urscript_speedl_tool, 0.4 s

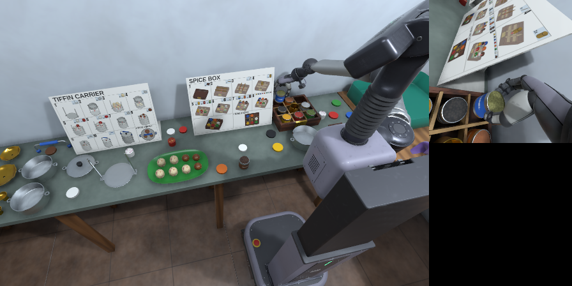R 328 782 953, 0 100 0, -88 0 47, 40, tips 13 12 104, 21 64 105, 5 64 105, -8 36 47. Base. Camera 916, -2 78 62, 100 2 0

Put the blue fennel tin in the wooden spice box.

speedl(in_tool([-0.003, 0.002, -0.001, 0.00, 0.00, 0.00]), a=5)
rq_move(177)
set_thumb([0.000, 0.000, 0.000])
set_index([0.000, 0.000, 0.000])
set_middle([0.000, 0.000, 0.000])
set_ring([0.000, 0.000, 0.000])
set_base([0.000, 0.000, 0.000])
